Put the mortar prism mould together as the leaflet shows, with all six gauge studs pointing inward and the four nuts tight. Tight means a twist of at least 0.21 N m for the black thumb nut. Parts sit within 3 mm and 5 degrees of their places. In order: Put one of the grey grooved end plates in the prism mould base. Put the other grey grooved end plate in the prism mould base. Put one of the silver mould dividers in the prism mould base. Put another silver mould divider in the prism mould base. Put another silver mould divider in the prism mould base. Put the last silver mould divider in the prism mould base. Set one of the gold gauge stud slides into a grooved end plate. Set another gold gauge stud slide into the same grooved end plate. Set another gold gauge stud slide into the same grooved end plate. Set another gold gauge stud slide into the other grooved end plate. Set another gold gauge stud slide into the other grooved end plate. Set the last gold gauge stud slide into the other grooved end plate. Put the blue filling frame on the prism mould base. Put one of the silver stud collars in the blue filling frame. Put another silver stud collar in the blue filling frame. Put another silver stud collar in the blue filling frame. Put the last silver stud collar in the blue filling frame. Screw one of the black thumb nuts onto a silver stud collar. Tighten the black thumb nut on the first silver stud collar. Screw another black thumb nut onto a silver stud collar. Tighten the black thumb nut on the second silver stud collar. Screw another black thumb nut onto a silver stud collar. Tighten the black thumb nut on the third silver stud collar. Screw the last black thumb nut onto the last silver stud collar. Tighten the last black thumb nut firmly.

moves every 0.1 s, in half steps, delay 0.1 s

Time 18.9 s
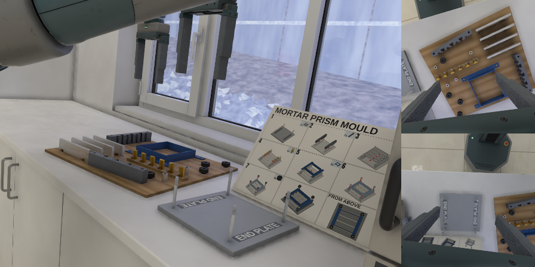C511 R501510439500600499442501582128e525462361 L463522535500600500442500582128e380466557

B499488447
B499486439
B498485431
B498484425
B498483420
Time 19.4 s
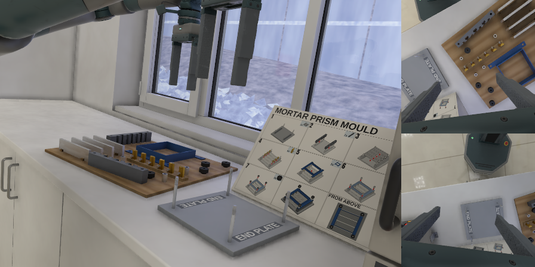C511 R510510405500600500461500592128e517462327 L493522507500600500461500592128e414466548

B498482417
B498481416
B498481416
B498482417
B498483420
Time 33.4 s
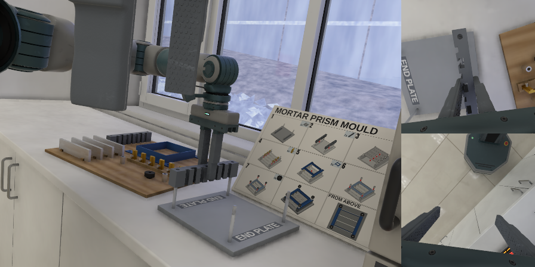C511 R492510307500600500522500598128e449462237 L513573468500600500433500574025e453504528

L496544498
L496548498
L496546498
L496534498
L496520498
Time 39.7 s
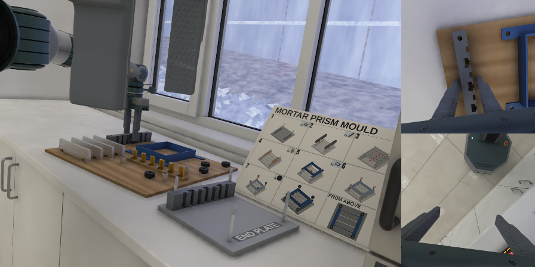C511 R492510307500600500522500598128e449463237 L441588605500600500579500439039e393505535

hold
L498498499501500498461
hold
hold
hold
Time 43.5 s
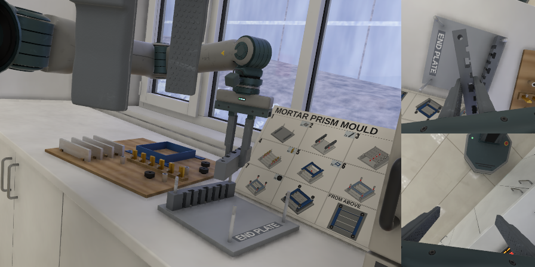C511 R492510307500600500522500598128e449462237 L531561457499600500410499544025e473505517

L566502381501556498500e598508407
L545510417501536498500e568512430
L528512449e540508457
L511508476e519508478
L502500492e510504489
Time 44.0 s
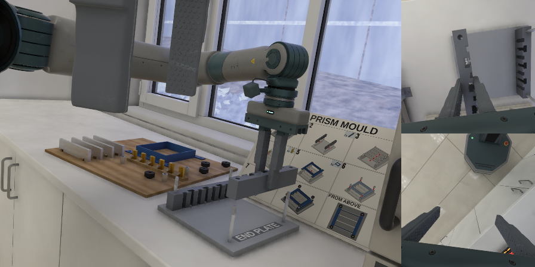C511 R493510307500600500522500598128e449462237 L544564435500600501432499574025e491507500

L498492499498500499500e505502494
Le504496495
L496488498
hold
hold
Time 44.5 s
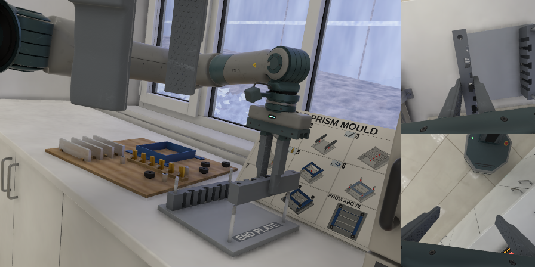C511 R492510307500600500522500598128e449462237 L545566434500600500433500574025e492508500

hold
hold
hold
L495486497
hold
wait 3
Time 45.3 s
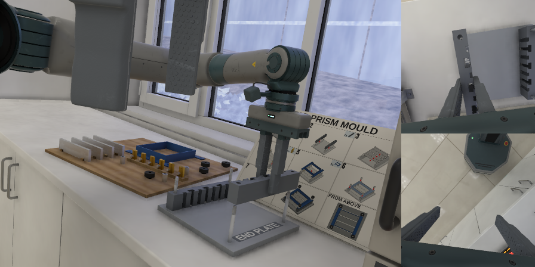C511 R492510307500600500522500598128e449462237 L544566434500600500433500574025e491508500

L496490498
L496494498
L496498500
L494502499
L495502497
L496502498
L496502498
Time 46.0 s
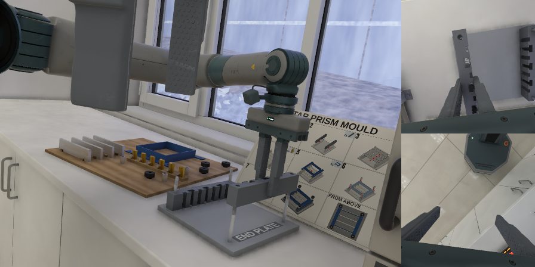C511 R492510307500600500522500598128e449462237 L544568434500600500433500574025e491508500

L496502498
L496502498
L496502498
L496502498
L496502498
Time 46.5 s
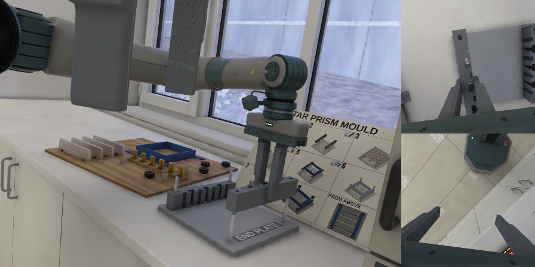C511 R492510307500600500522500598128e449462237 L544570434500600500433500574025e491510500

L496502498
L496502498
L496500498
hold
hold
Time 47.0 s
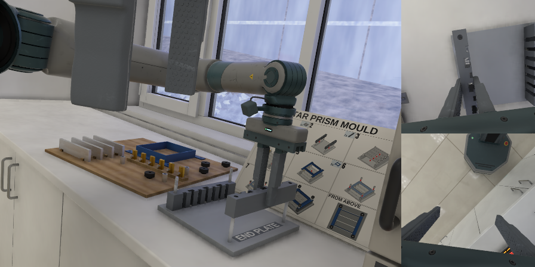C511 R492510307500600500522500598128e449462237 L544573434500600500433500574025e491511501

hold
hold
L496498498
L496510498
L496530498
L496542498
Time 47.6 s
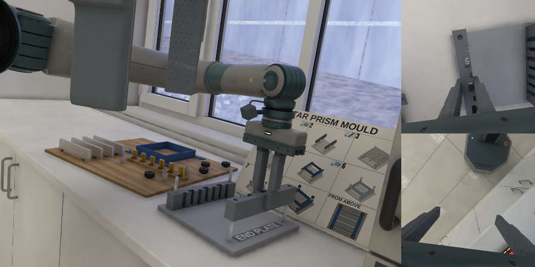C511 R492510307500600500522500598128e449462237 L544575434500600500433500574025e491511501

L496548498
L496546498
L496534498
L496520498
L496506498
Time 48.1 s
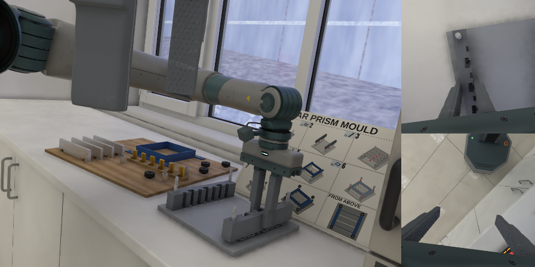C511 R492510307500600500522500598128e449462237 L544586434500600500433500574025e490516500

hold
hold
hold
L496498498501500498510
hold
L496498498
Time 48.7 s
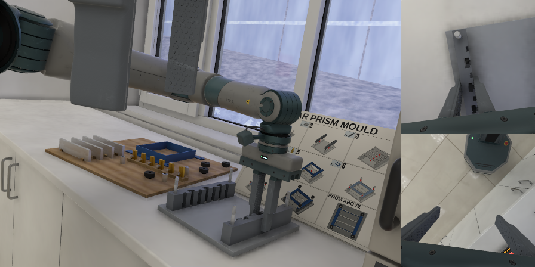C511 R492510307500600500522500598128e449462237 L544588434500600500433500574030e490517500

hold
L498498499
L498482499
L496460500
L482436509500496500500
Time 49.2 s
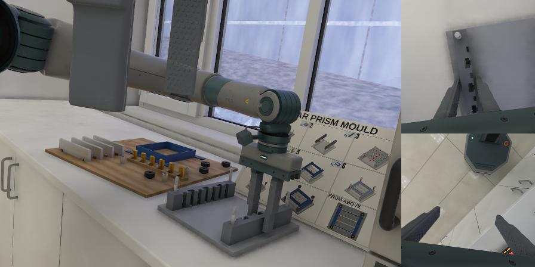C511 R492510307500600500522500598128e449463237 L544587434500600500433500574035e490517500

L462422524500490500500
L427428552500478500500e451464554
L392446580502464501488e418462581
L371464599502454501500
L358480606499448502500
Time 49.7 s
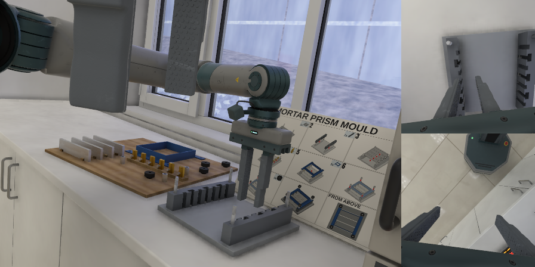C511 R492510307500600500522500598128e449462237 L536575440501600500426501567035e483511508

L355486609499446502500
L353490608499446502500
L353492608501446503500
L353494608501446503500
L353494608499446502500
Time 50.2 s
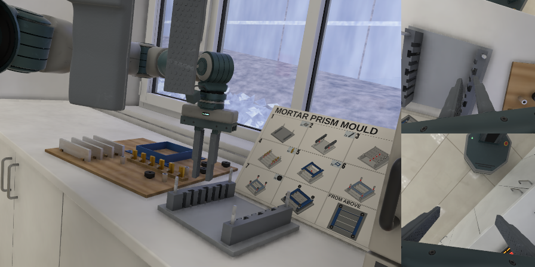C511 R492510307500600500522500598128e449463237 L508572462502600500407501537024e453505528

L353496608499446502500
L354496606499446502500
L354496606499446502500e289452508
L354496606499448502500e284458490
L354496606500448500500e282464472
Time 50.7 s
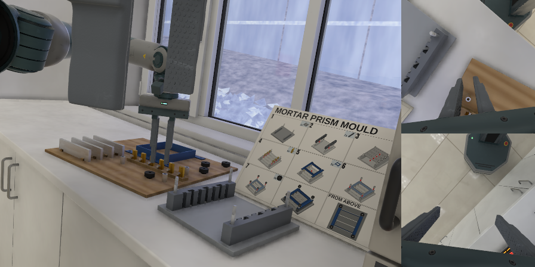C511 R492510307500600500522500598128e449463237 L479572484501600500400501500024e412495536

L354498606500448500500e286464454
L354498606502446501500e297468439
L356498607501446503500e311474428
L356500607501446503500e327478418
L356500607500448500500e340486408
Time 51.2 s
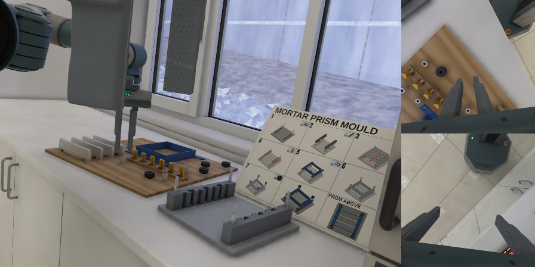C511 R492510307500600500522500598128e449463237 L450571505501600500407501464024e369489527

L361502601500450500500e370458409
L394502572500464500500e433402430
L434502542499478502500e505344456
L467500520501488503500e563312474
L482496516502492501500e594310477
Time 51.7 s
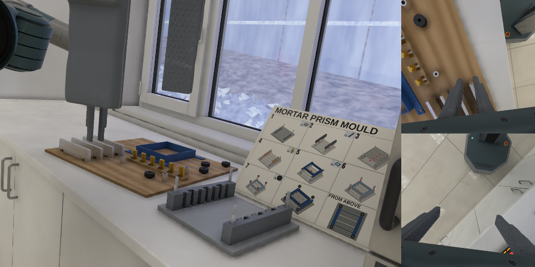C511 R492510307500600500522500598128e449463237 L426572523501600499422500438024e347476512

L484496515503494499500e589350479
L483496514503494499500e566398482
L483498512501494498500e543440487
L482498511501494498500e531458490
L484498510e528464491
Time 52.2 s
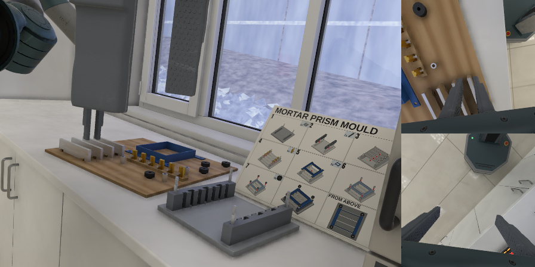C511 R492510307500600500522500598128e449463237 L423572526500600500425500434024e362448508

L485498509500496500500e529468494
L485500509500496500500e529470494
L485500509500494500500e529472494
L482498509500494500500e528474493
L484498510500494500500e522478495
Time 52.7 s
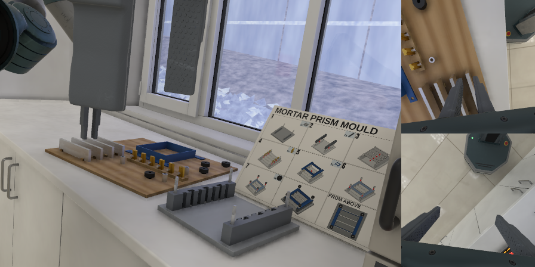C511 R492510307500600500522500598128e449463237 L421573528500600500427500432024e368442507

L484498510e518482495
L484498510500494500500e517484497
L485498509e515484496
L485498509502494501500e515486496
L483500508e515488496
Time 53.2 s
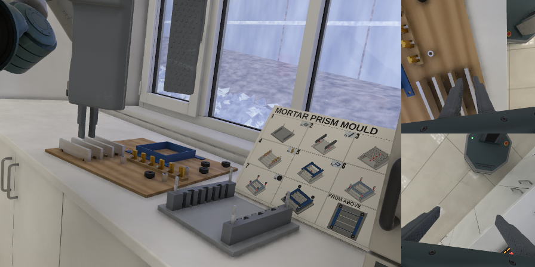C511 R492510307500600500522500598128e449463237 L418573530500600500430500429024e371438506

L484500510501496498500e514488498
L475500515500494500500e512488497
L454504534500486500500e508492497
L438512544500482500500e502500501
L440520543500484500500e499508506
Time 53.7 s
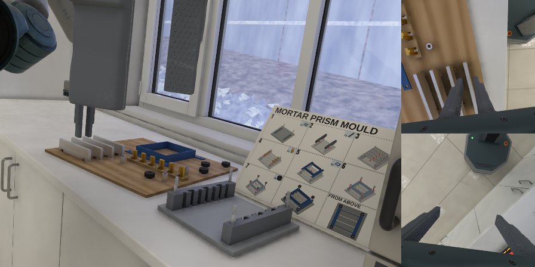C511 R492510307500600500522500598128e449463237 L414573533500600500433500426024e374436505

L458522529
L478516514
L491508505502498501500
hold
hold
